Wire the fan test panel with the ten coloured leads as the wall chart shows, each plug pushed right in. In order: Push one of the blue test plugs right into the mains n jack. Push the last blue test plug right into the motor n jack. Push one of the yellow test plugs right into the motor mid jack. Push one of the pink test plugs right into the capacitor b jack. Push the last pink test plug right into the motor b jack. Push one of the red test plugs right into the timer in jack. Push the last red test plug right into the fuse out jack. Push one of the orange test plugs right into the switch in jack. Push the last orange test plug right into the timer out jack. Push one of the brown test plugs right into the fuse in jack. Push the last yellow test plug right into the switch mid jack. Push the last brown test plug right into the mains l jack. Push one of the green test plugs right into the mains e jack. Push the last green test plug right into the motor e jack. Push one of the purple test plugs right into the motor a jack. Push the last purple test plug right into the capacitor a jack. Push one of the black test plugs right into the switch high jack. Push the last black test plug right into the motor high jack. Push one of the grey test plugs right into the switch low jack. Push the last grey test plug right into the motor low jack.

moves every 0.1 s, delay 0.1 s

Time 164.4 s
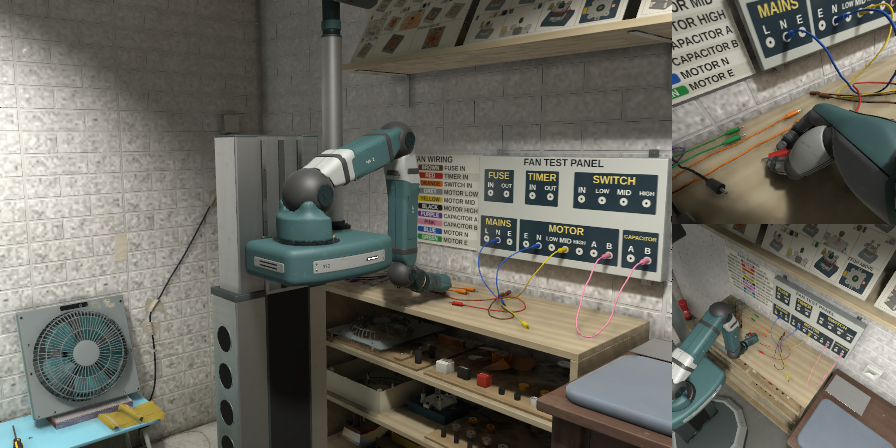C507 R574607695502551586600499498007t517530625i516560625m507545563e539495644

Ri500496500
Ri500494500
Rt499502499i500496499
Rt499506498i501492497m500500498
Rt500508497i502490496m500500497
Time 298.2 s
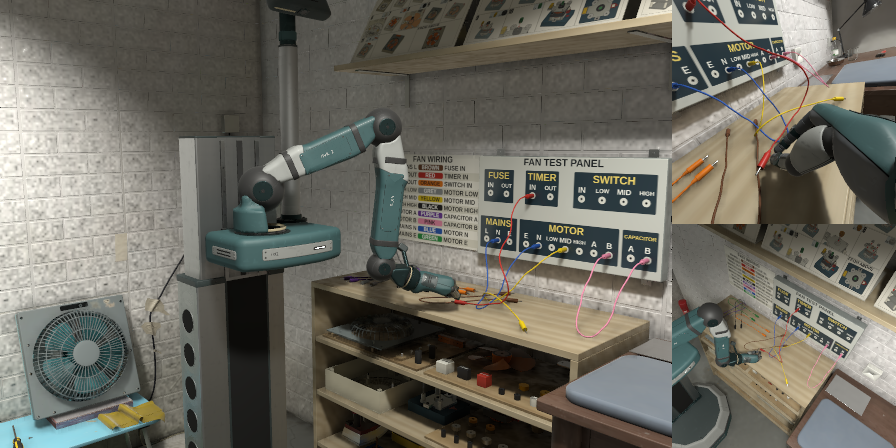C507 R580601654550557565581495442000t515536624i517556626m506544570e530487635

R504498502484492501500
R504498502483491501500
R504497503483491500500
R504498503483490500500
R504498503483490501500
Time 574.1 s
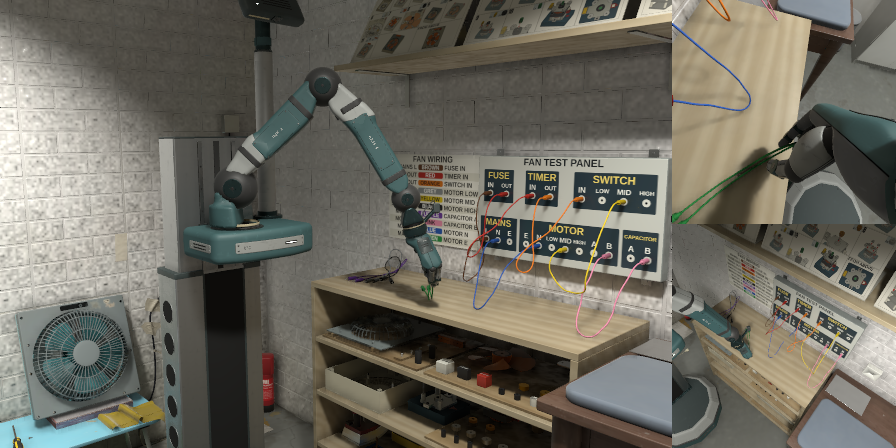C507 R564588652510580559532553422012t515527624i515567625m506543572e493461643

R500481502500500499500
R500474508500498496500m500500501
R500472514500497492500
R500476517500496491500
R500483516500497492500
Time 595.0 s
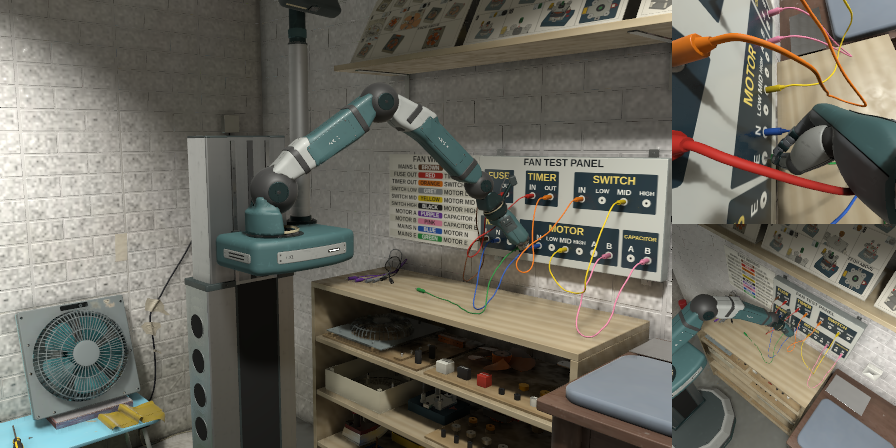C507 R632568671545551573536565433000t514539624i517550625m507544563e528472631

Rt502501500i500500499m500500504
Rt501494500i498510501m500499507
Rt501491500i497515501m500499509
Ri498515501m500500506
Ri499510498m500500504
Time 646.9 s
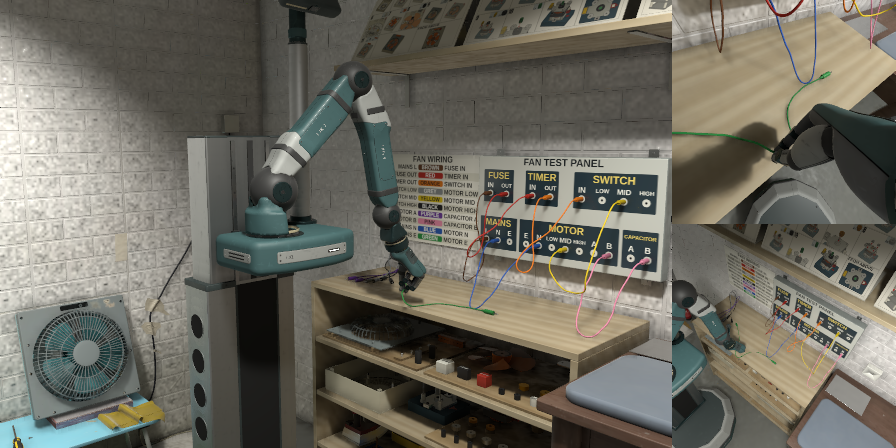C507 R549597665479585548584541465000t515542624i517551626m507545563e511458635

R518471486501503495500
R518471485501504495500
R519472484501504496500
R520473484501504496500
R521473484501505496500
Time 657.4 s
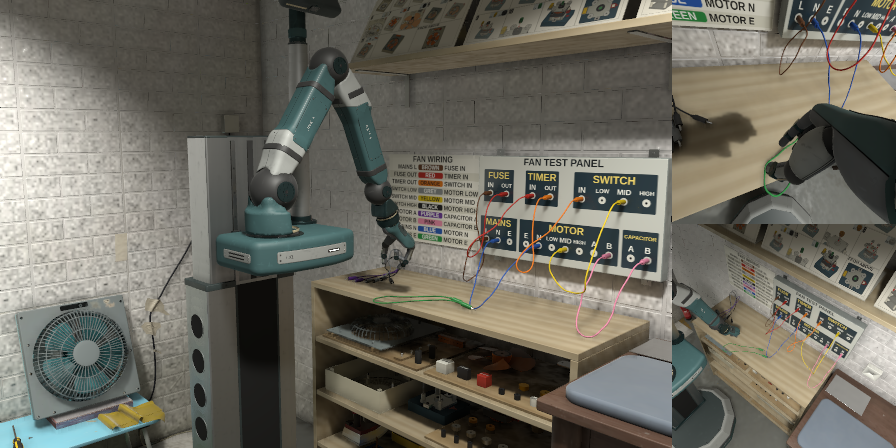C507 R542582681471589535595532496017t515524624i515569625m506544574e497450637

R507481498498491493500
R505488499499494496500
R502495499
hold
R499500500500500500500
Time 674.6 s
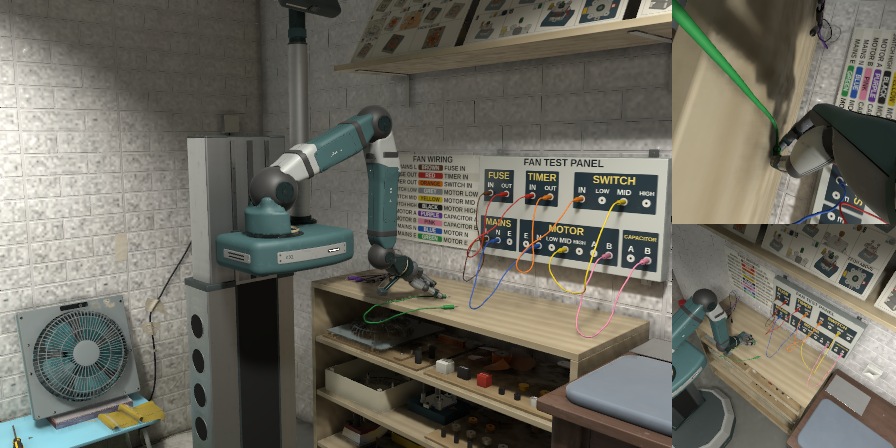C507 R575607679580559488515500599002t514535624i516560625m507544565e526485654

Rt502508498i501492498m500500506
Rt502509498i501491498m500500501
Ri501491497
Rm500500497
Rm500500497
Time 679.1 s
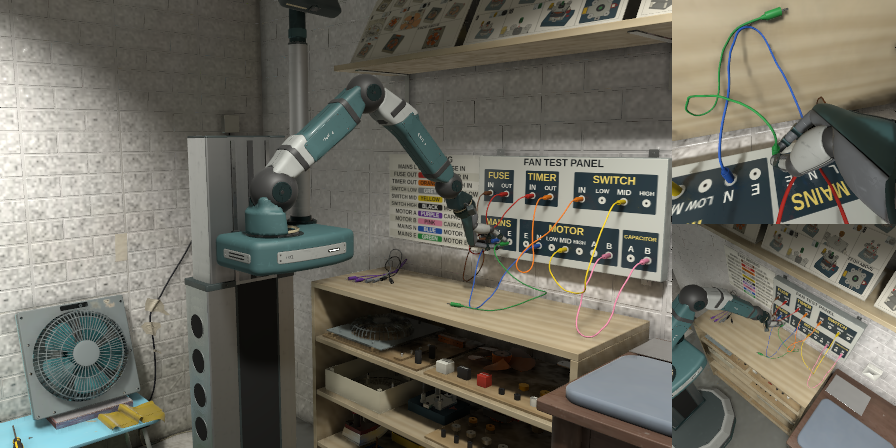C507 R619569679595532504470585542000t515537624i516557625m507545563e519466639

R500499506501499499500t501510497i501490497
Rt502511496i502489496
R501500500t502513496i502487496
R501500500t502514495i503485494
Rt502515495
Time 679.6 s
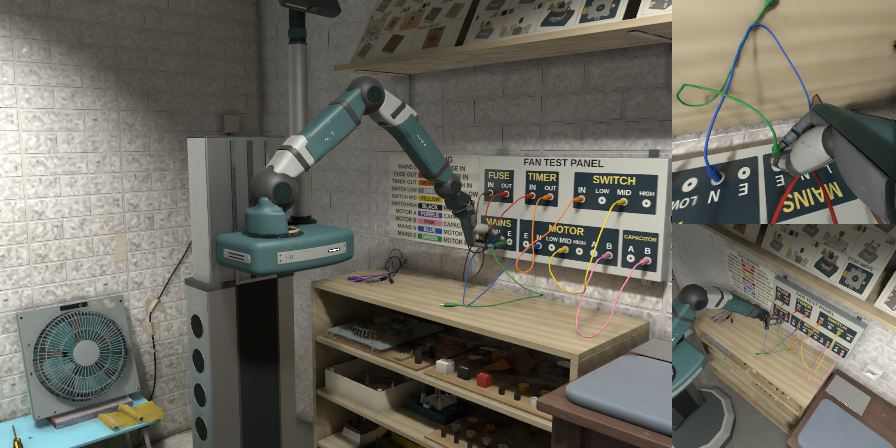C507 R618569682595531505470585542000t515537624i516558626m507545563e520467640

hold
hold
hold
hold
hold
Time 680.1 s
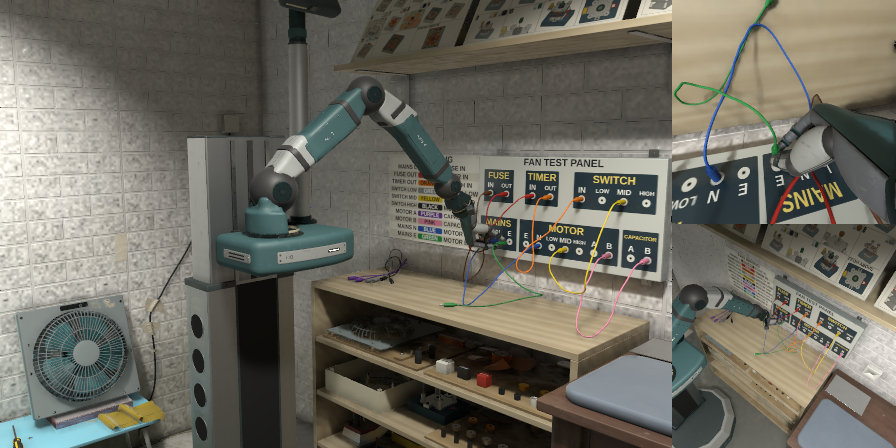C507 R618569682595531506470585542000t515537624i517557625m507545563e520467640

R502500501499499499500
R504500502499497498500
R504500502499498498500
R504500502
R504500502
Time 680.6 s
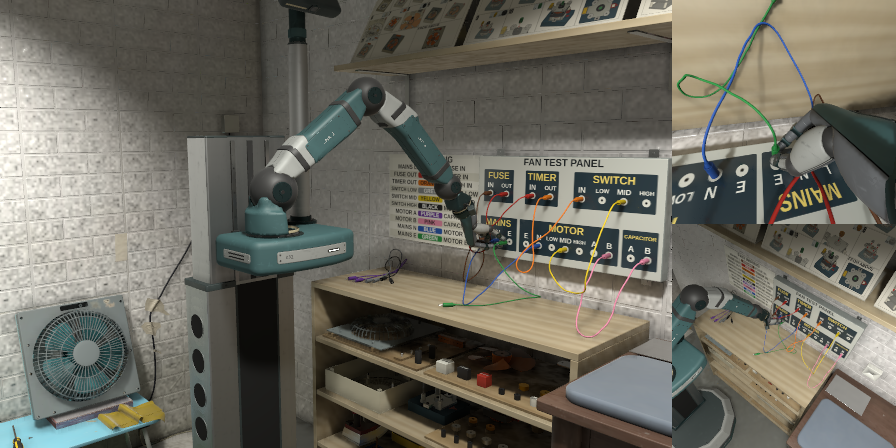C507 R619569683595529508470587540000t515537624i517557625m507545563e520468641

R504500501
R505500501
R505500501
hold
hold
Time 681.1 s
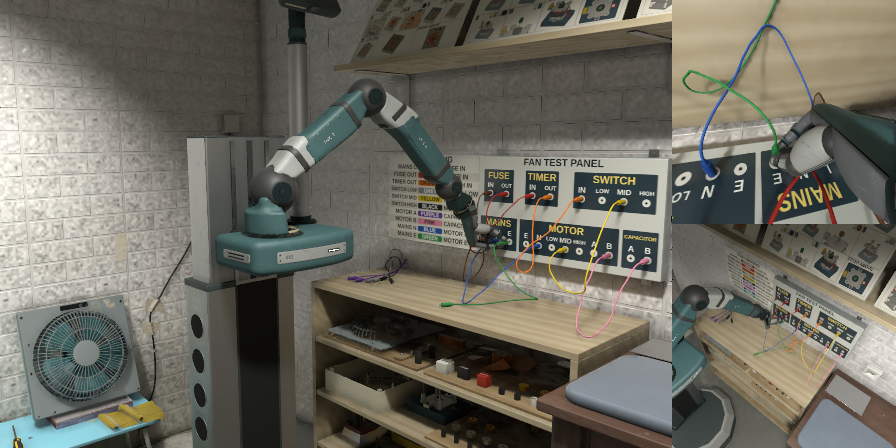C507 R620569684595529508470587540000t515537624i517557625m507545563e521469641

R502499498
R500499497
R499499496
R498500496
R499500497
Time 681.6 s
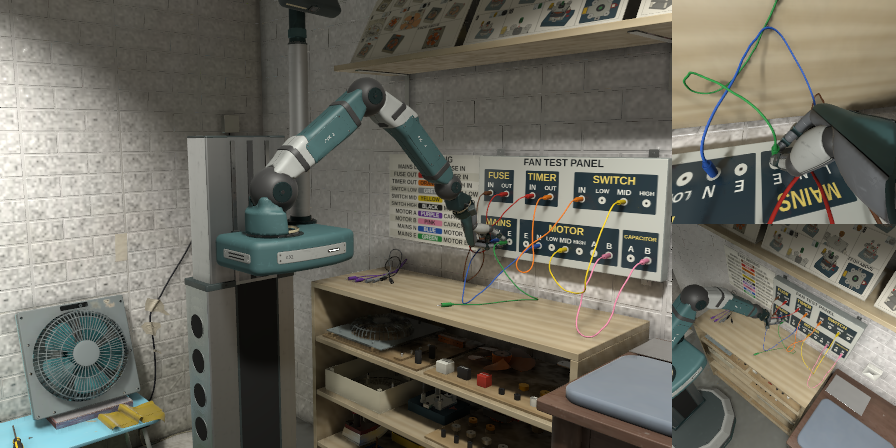C507 R619569683595529508470587540000t515537624i517557625m507545563e520468641

Rt501512496i501488496
Rt501508498i500492498
Rt501506498i500493498
Rm500500501
Rt501507498
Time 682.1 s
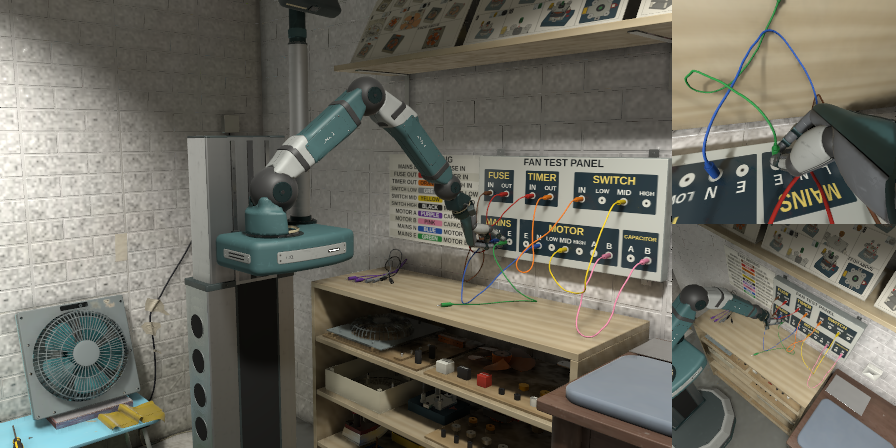C507 R619569683595529508471587540000t515537624i516558626m507545563e520468641

R501500499
hold
hold
R500500499
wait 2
R501499500499500503500
R501498500497500506500
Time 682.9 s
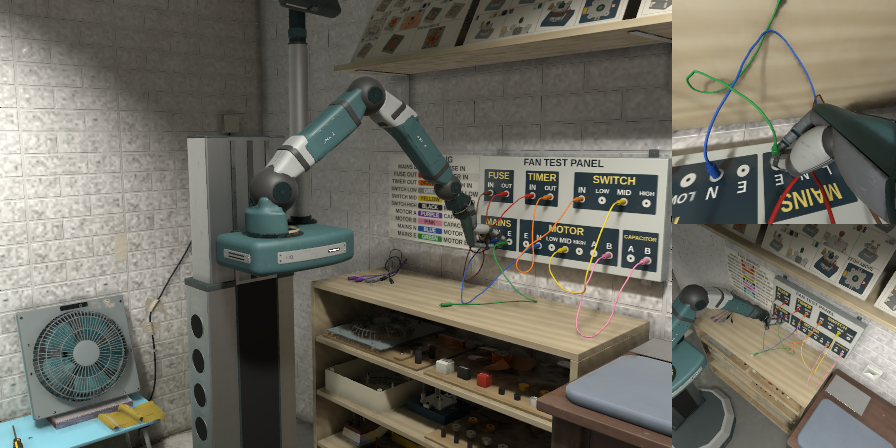C507 R619569682595529507470587540000t515536624i516558626m507545564e520468640

R501499501
R502500501t501509498i502491497
Rt501508498i501492497
Rt501507498
Rt501508497
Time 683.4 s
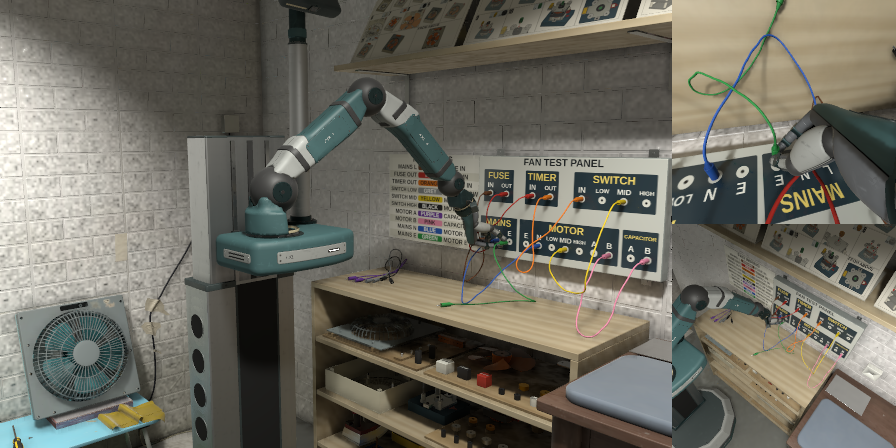C507 R619569683594534507466586538000t515536625i516558626m507545564e520468641

Rt501510497i502490497
Rt501511497i502489497m500500499
Rt501509497i502490497
R501499500t501511497i501488496
Rt502513496i502486495
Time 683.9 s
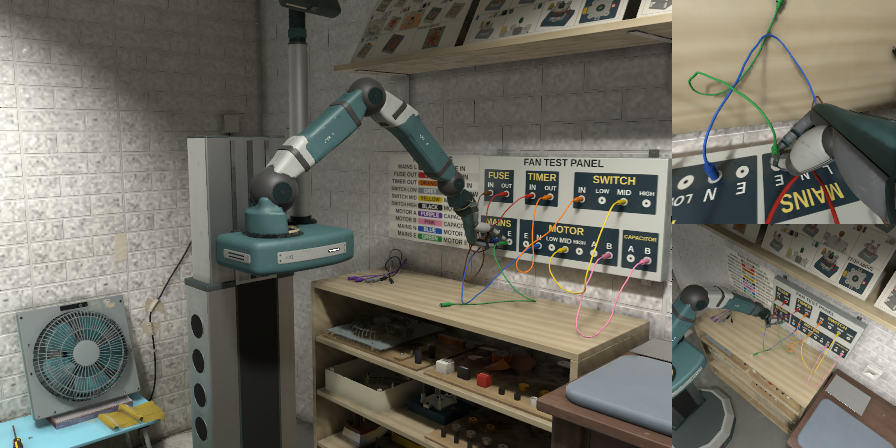C507 R619569683594534507466586538000t515537624i516558626m507545564e520468641

Rt502515495i503485494
R502499501i503484494
R503499501
R503500501
R503500501
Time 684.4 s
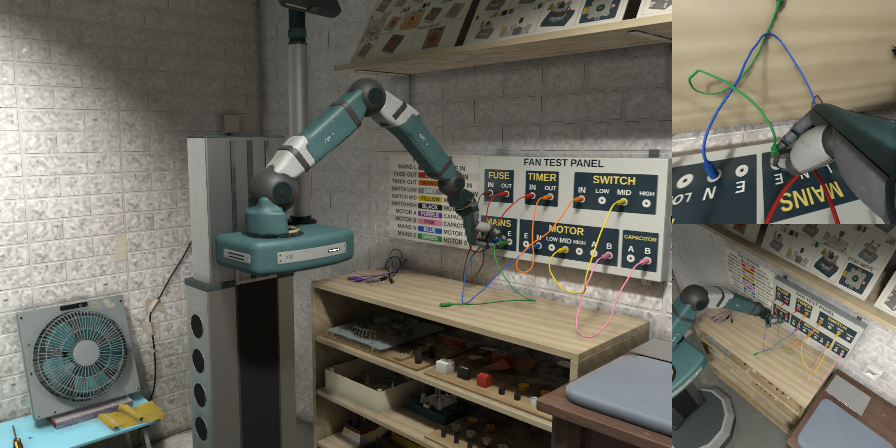C507 R620569683594534507466586538000t515537624i517557626m507545563e520468641

R503499502
R504499501
hold
hold
hold
R502499499
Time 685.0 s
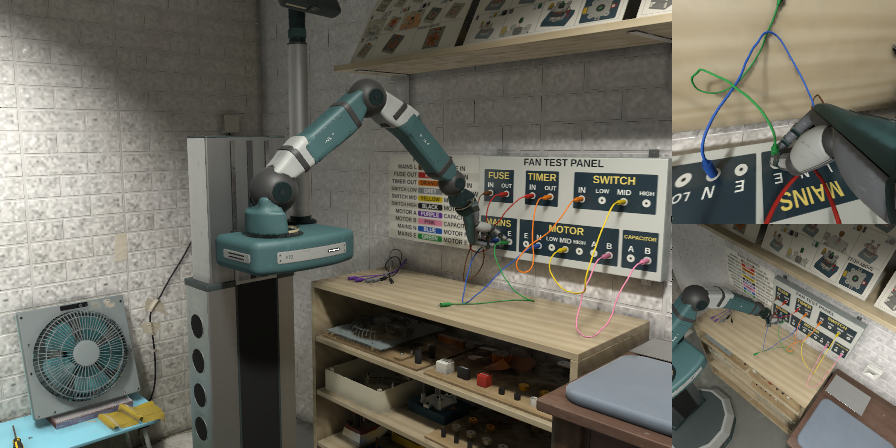C507 R620569684594534507466586537000t515537624i517557626m507545563e521469641

R501499498
hold
hold
R503499500
hold
R503499500
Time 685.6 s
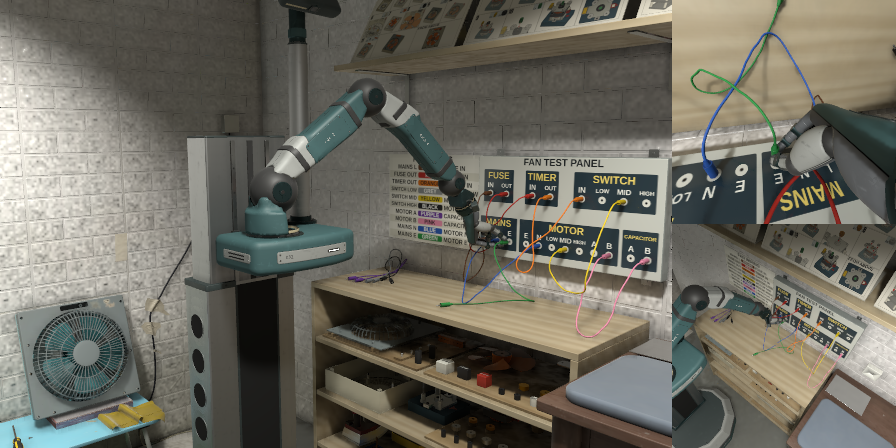C507 R620569684594534507466586538000t515537624i517557626m507545564e521469641

R504499501
hold
hold
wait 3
R504499500
hold
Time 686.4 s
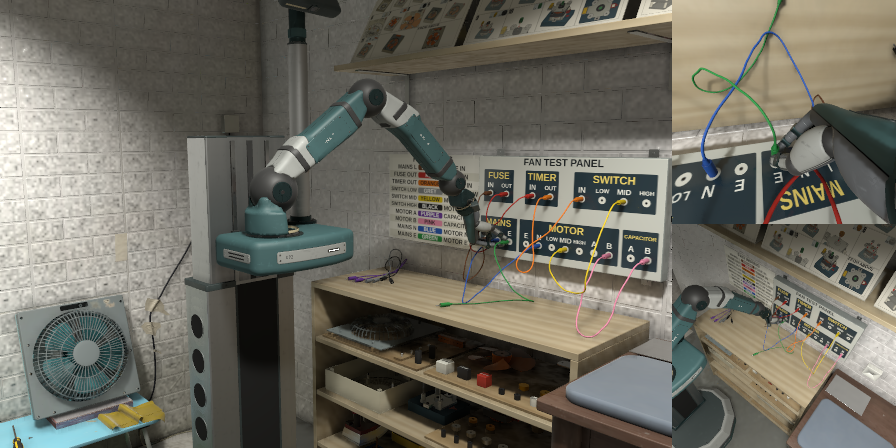C507 R620569684594534507466586537000t515537624i517557626m507545564e521469641

R505499501t502516494
hold
R505499501
R505499501
R506499502
hold
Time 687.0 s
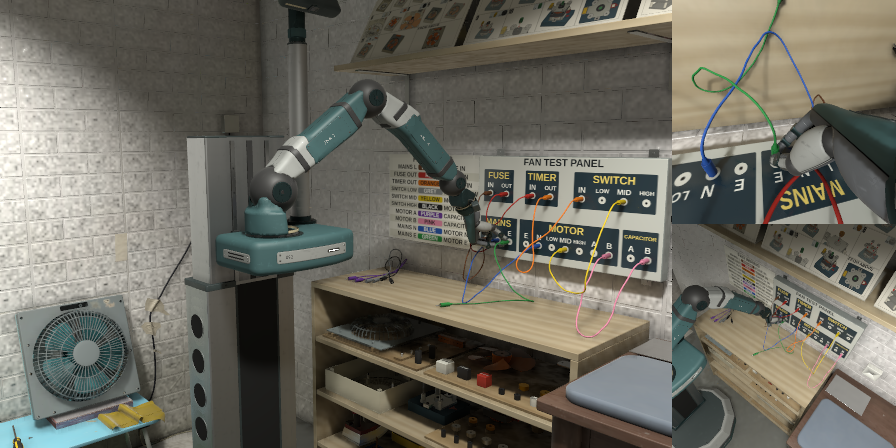C507 R621569684594534507466586537000t515537624i517557626m507545564e521469641

hold
hold
hold
R507499501t501517494i502483493m500500499
hold
R507498501
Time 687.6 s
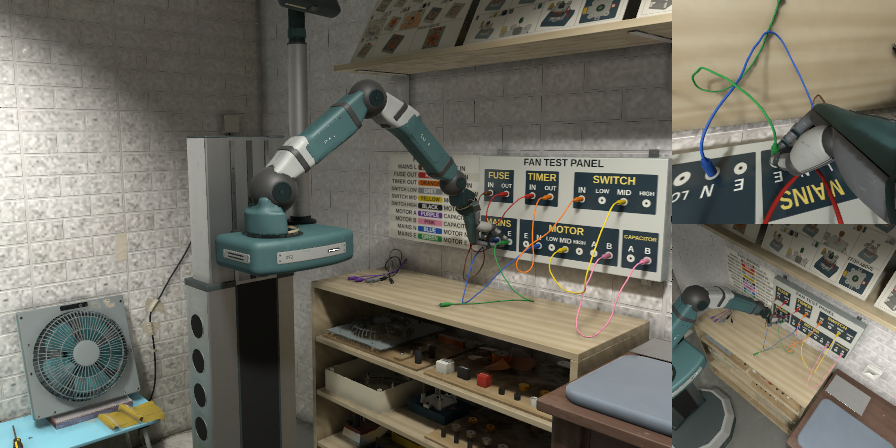C507 R621569684594534507465586537000t515537624i516557626m507545563e521469641

hold
R508498502
hold
hold
R506499501
R505499500
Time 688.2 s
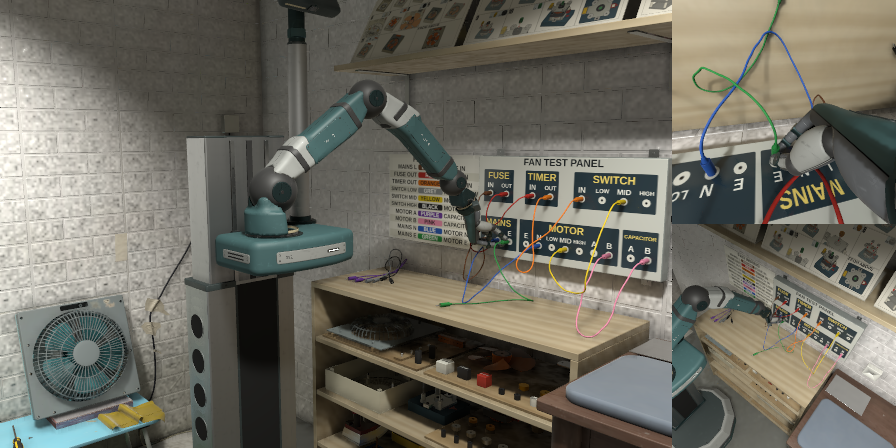C507 R621569684594535507465586537000t515537624i516557626m506545563e521470642

R504499499
R503499498
hold
R503499499
hold
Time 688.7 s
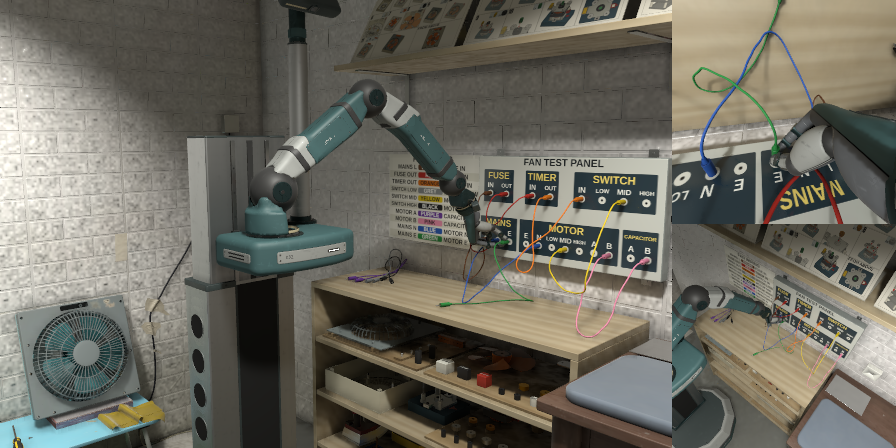C507 R621569684594534507466586537000t515537624i516557626m507545563e521469641

hold
R503499499499499499500
R502500498499497497500
R502500498498495494500
R502500498497494493500
R503501498497494493500
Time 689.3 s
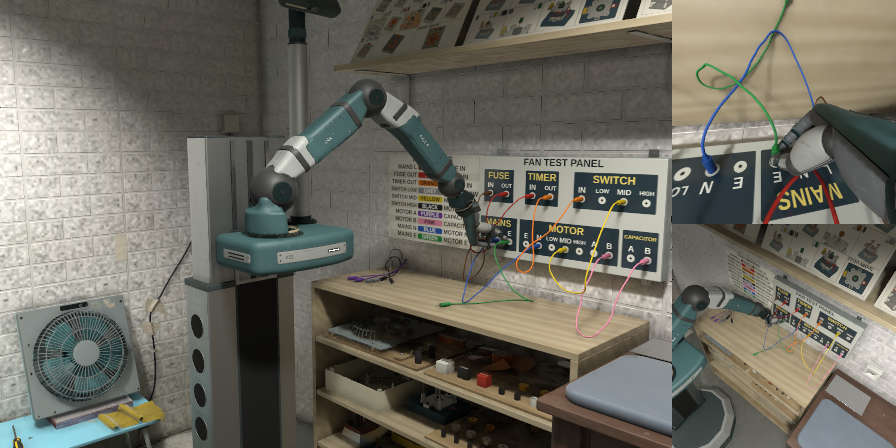C507 R621569684595530511468588534000t515537624i516557626m507545563e521469641

R502501498497494493500
R502501498497495494500
R501500499498496495500
hold
R501499500500499498500
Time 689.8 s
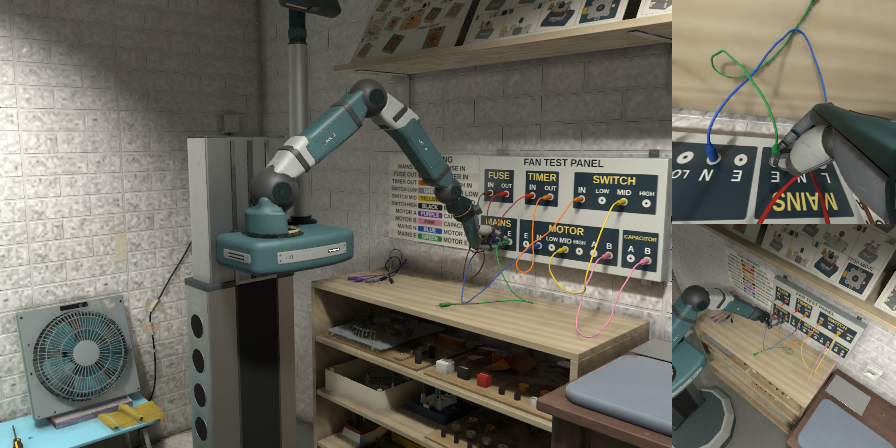C507 R621569684596521519475593526000t515537624i516557626m507545563e521469641

hold
hold
R500500501500500500500
R500500502
R501500502
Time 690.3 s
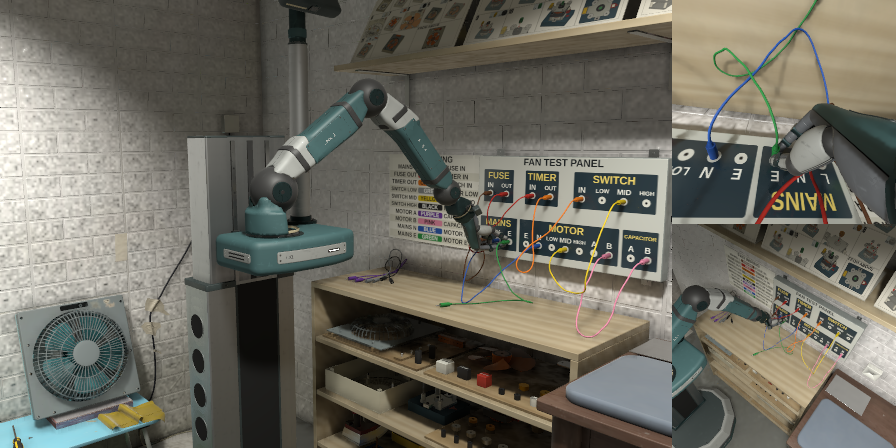C507 R621569684596519520476594526000t515537624i516557625m507545563e521469641

R502500502
hold
R502499503
R503499503
hold
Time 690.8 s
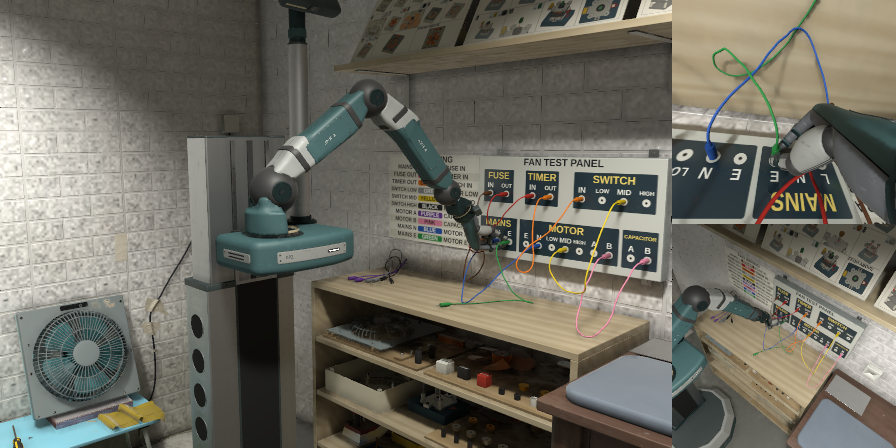C507 R621569684596519520476593526000t515537624i516557625m507545563e521469641

hold
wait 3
R502499502
hold
R502500503
R503500503
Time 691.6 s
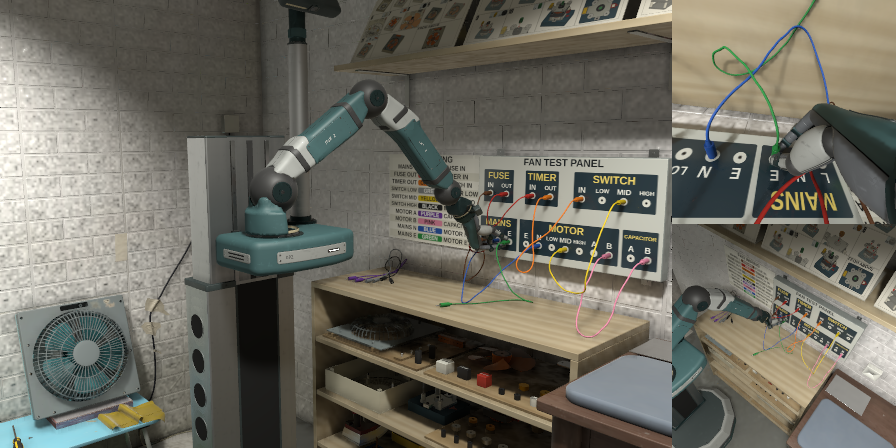C507 R622569684596519520476593526000t515537624i516557625m507545563e521469641

hold
hold
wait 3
R500500500500500500500
hold
hold
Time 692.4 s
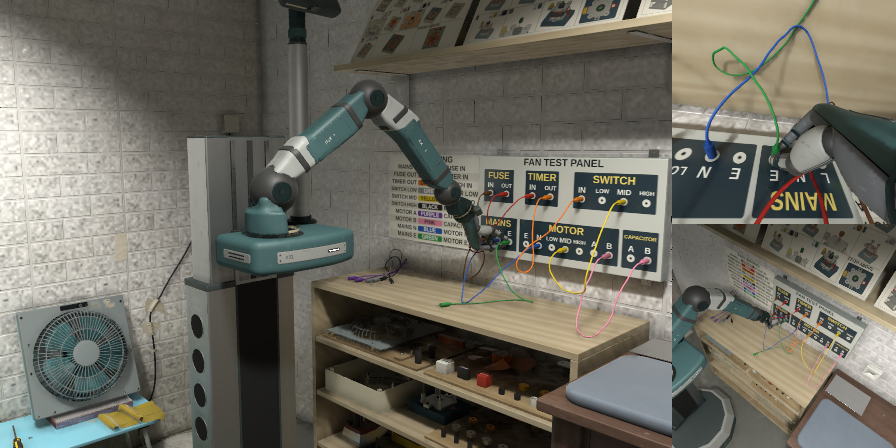C507 R622569684596519520476593526000t515537624i516557625m507545563e521469641

hold
R500500500
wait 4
Rt502515495i503485495m500500501
Rt501507497i501493497m500500502
Rt500497499i500502499m500499506
Rt500494500i499505500m499499510
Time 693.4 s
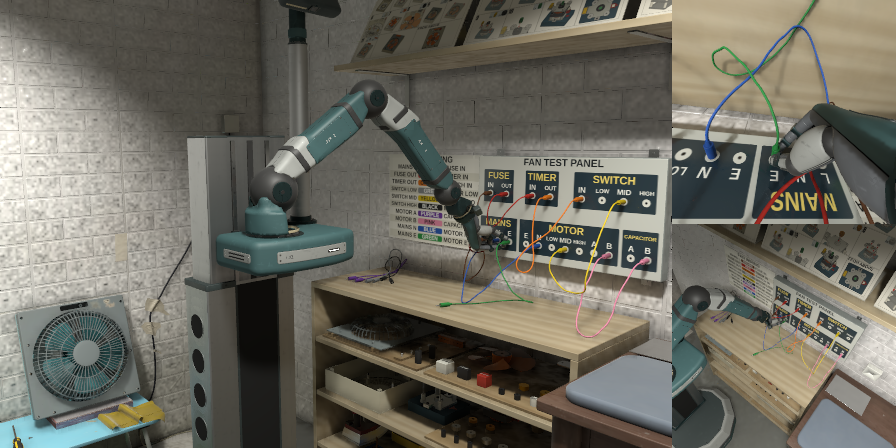C507 R622569684596519520476593526000t515537624i516558626m507545564e521469641

Rt500494500i499506500
hold
R500501499i500501500m500500502
R500502497
R500502496500501500500t500504500i500496500
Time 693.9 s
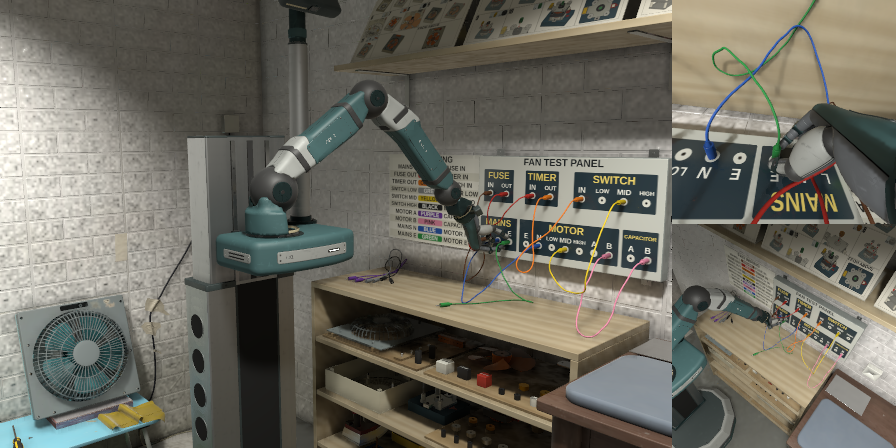C507 R622569684596519520476593526008t515530624i515563625m506544574e521470641

Ri500495500
Ri500495500
R500500500t500503500i501495500
Rt500499500i500499499
Rt501511497i502488496m500500499
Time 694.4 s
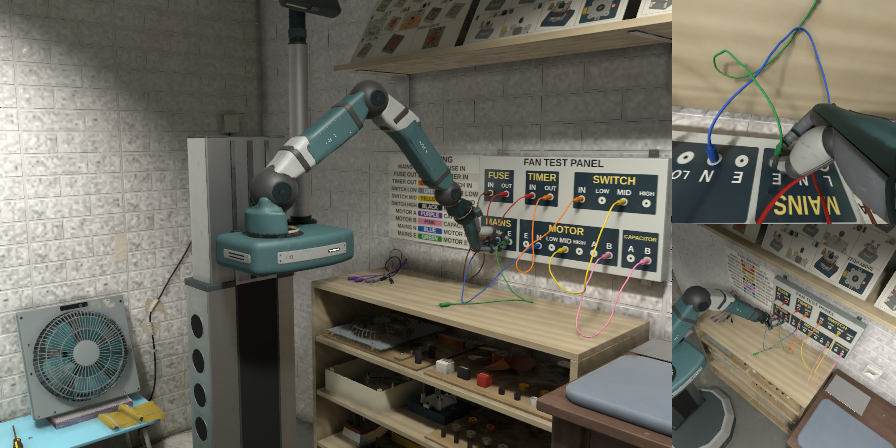C507 R622570683596519519476593526002t515534624i516558626m506544574e522470641

Rt502523491i504477490m500500497
Rt504530486i506470485
R500499501m500500497
R502499501t504528487m500500497
R503498503m500500497
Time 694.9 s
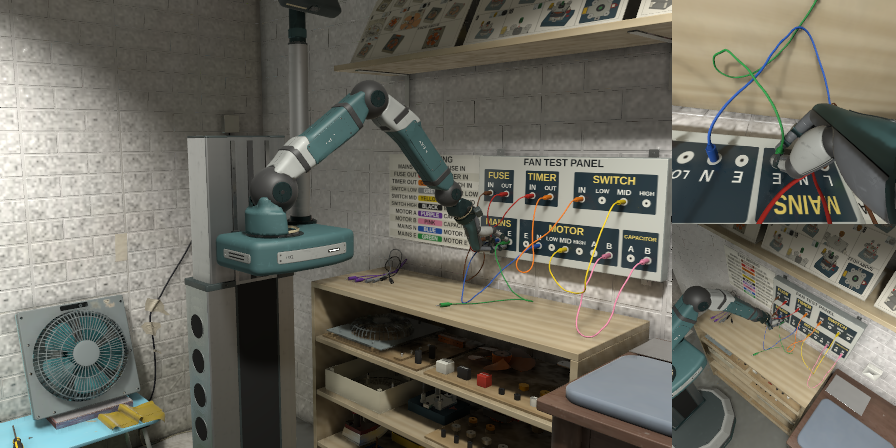C507 R622570683596520519476593526000t515536623i517556625m506544570e522470641

R505498504m500500497
R506498506
R507498507500499499500m500500497
R508498508
R509498507
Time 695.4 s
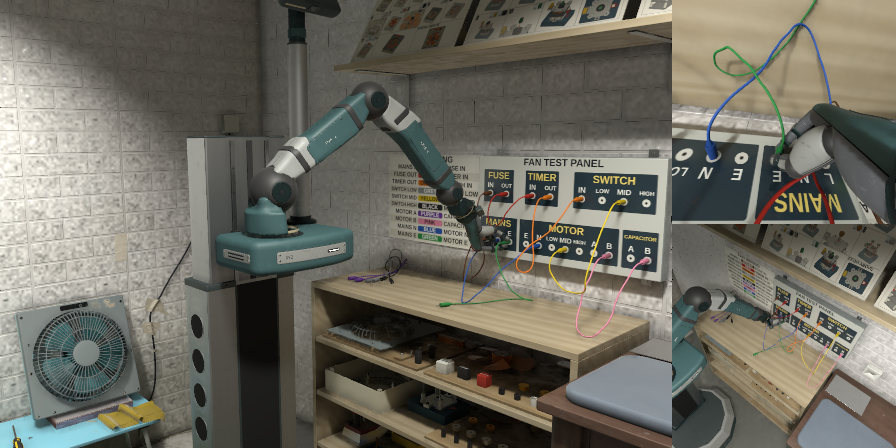C507 R623570685596520520475593526000t516537623i516556625m506544566e522471641

R507497506m500500497
R507497506
hold
R507497506
hold
R505498504t502525489i505474487m500501501
R501499500t500513495i502486494m500501504
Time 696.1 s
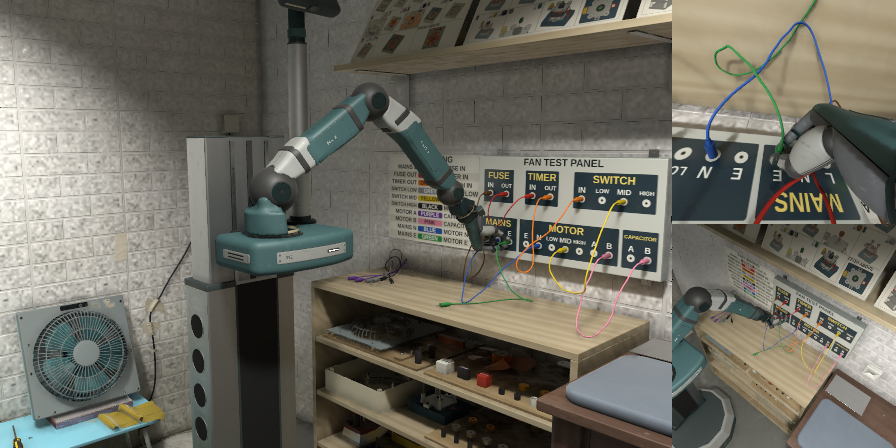C507 R623570685596520520475593526000t517537623i517556625m506544563e523471641

R499499498t499499500i500501499m500499509
R499499499500500500500t499494501i499506500m500500506
R495498500t499490501i499510500m500500503
R487496501500499500500t500490501i499510500m500500502
R477494498t500495500i499505500m500500502
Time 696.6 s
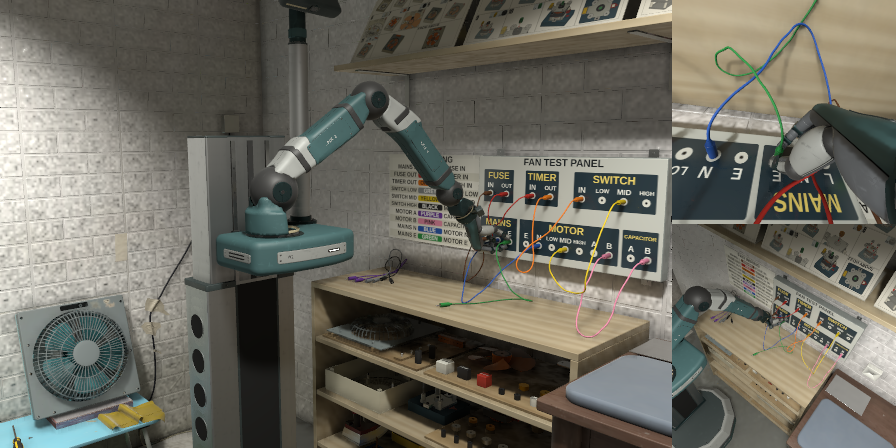C507 R622569685596519520476594526007t515531624i516562625m506544570e522470641

R469492492501499500500t500499500i500501500m500500502
R464494482501501501500t500501500i500498500m500500502
R465496472503505502500
R467498466505508503500m500500502
R467499465506511504500
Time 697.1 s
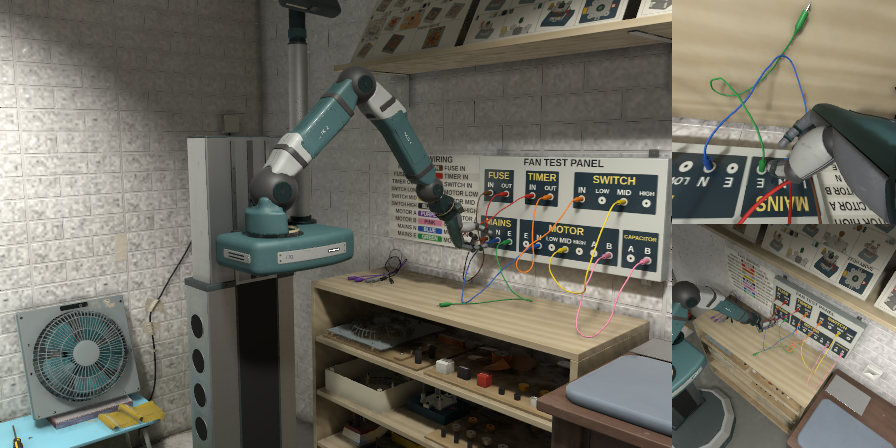C507 R606566677596520519475593529013t515527624i515567625m507544573e513460637

R467500465507513506500
R468501466508514507500
R472502470509514506500
R478503478509514506500
R484504486509514507500
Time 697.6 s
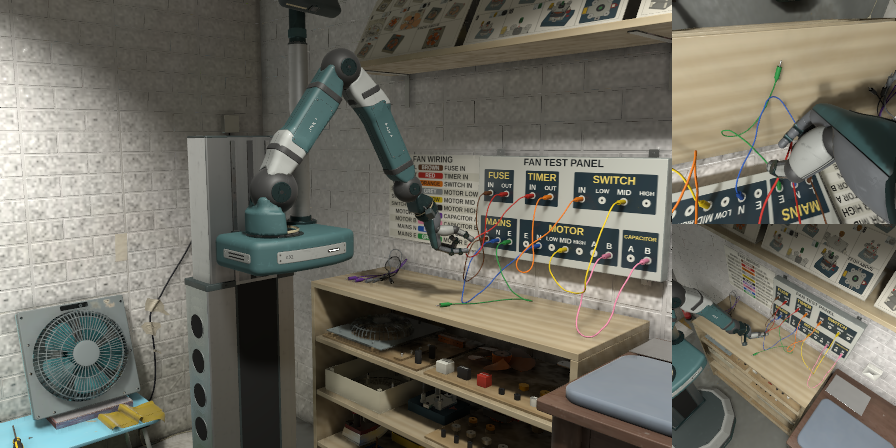C507 R589567659596528500475585547013t515527624i515566625m507544574e503451629

R489504492510513506500
R492504495510513506500
R493505497510513506500
R494505499510513506500
R495504500509512506500
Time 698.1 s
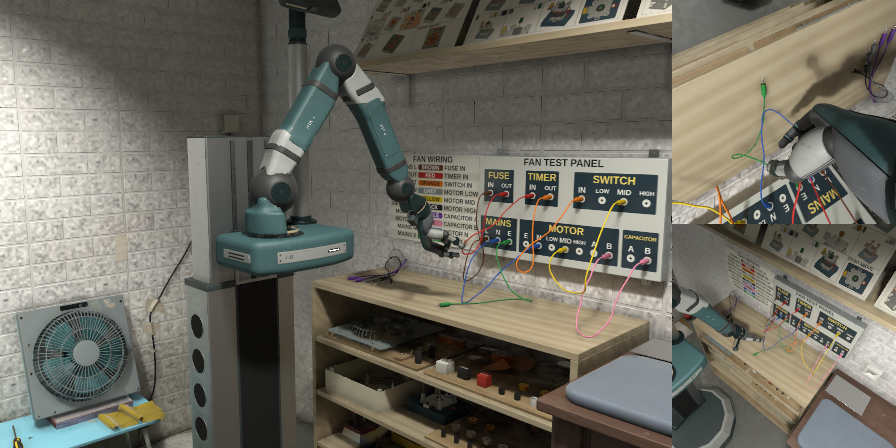C507 R582570654590541483481571567013t515527624i515566625m507544574e501450628

R496503500508511505500
R497503500507509504500
R497502500505506503500
hold
hold
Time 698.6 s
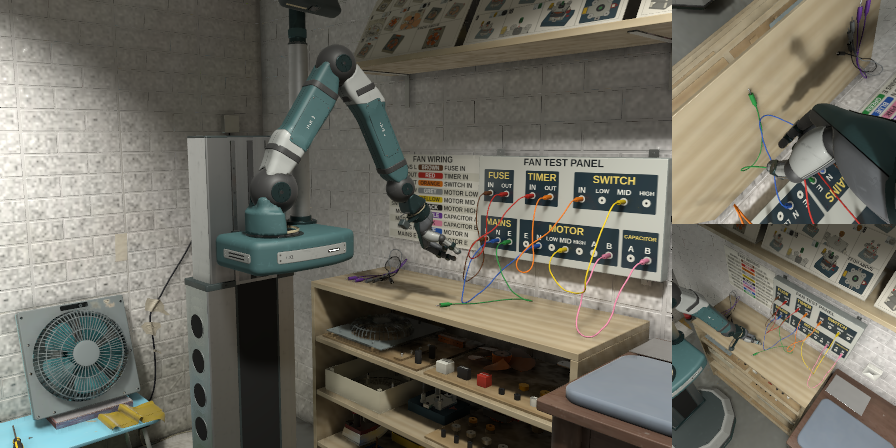C507 R580572653582551473489560579013t515527624i515566625m507544574e501450628

R500500500500500500500
hold
hold
hold
hold
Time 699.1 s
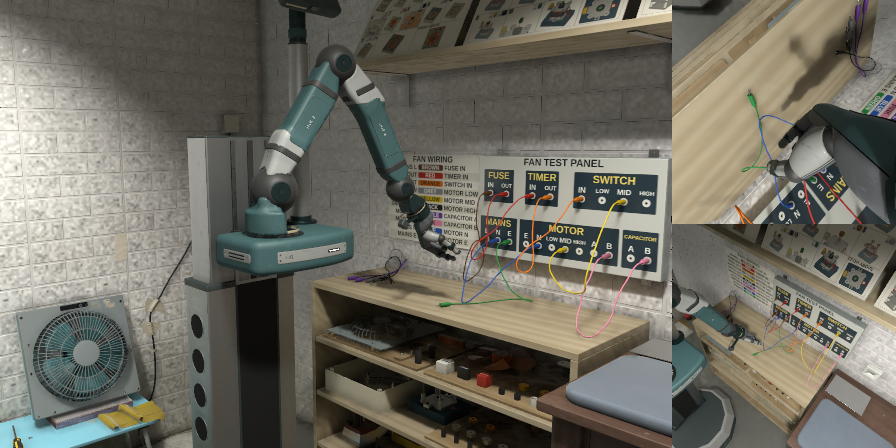C507 R579572653581551473489559580013t515527624i515566625m507544574e501450628

hold
hold
hold
hold
hold
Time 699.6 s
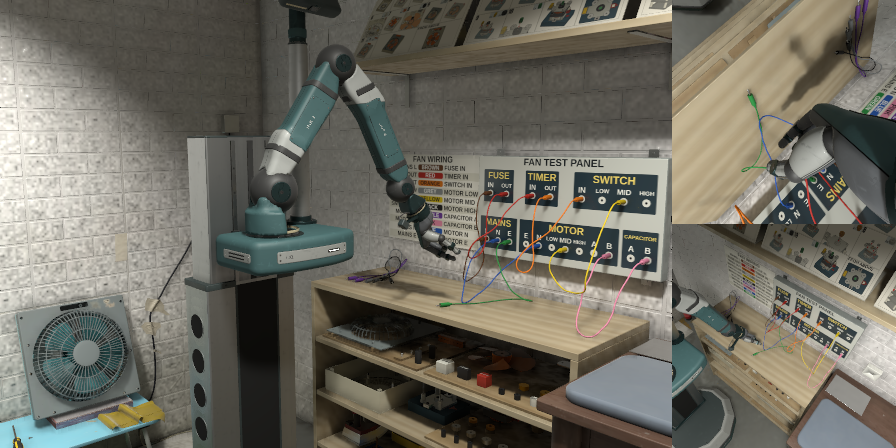C507 R579572653581551473489559580013t515527624i515566625m507544574e501450628

hold
hold
hold
hold
hold
